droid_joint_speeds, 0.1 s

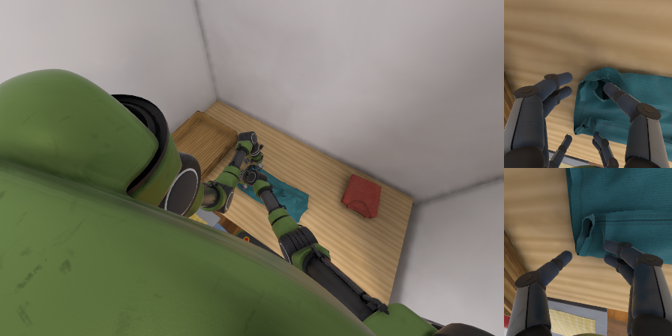R joints -56 22 50 51 -34 113, 358 307 39, 1 23 -97, -1 -97 -23, 46, tips 0 -32 145, 12 31 147, -12 31 147. L joints 15 9 74 28 -91 73, 499 306 40, 0 19 -98, -1 -98 -19, 46, tips 0 32 145, 12 -31 147, -12 -31 147. Torso joints 774. Base. Camera 87 37 960, 38 25 -89, 55 -84 0

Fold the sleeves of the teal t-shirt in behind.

[-0.02, -0.17, 0.60, -0.60, -0.36, 0.64, 0.63, 0.000, 0.000, 0.000, 0.000, 0.000, 0.000, 0.000, 0.000, 0.000, 0.06, 0.00, 0.25, 0.24, -0.32, 0.12, 0.63, 0.000, 0.000, 0.000, 0.000, 0.000, 0.000, 0.000, 0.000, 0.000, 0.000, 0.000, 0.000, 0.00]
